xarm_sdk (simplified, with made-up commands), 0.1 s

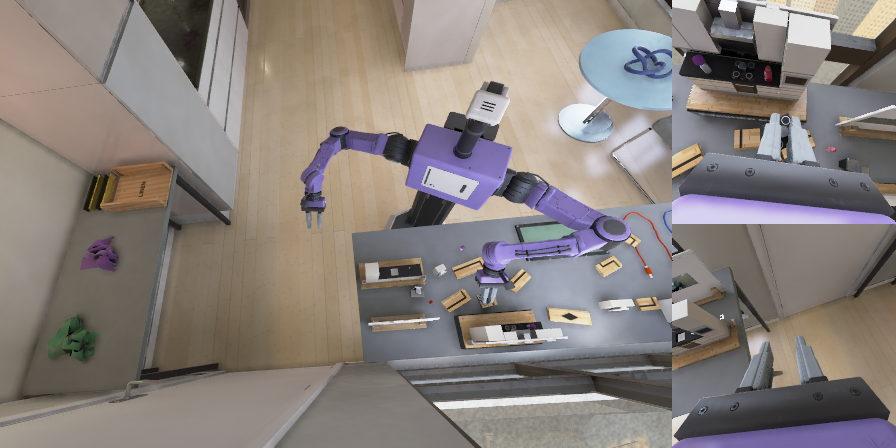R 489 -443 258, 63 23 -75, 34 -94 -1, 33. L 478 291 204, 58 28 -76, 43 -90 -1, 14. Base. Camera 814 -71 1347, -31 -24 -92, -43 90 -9
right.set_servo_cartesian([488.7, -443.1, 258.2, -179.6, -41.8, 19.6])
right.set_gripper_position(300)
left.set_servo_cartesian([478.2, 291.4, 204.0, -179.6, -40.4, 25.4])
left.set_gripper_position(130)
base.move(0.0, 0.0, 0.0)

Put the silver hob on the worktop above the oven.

right.set_servo_cartesian([488.8, -443.1, 258.1, -179.5, -41.8, 19.6])
left.set_servo_cartesian([486.0, 217.0, 203.1, -179.7, -39.9, 18.4])
left.set_gripper_position(0)
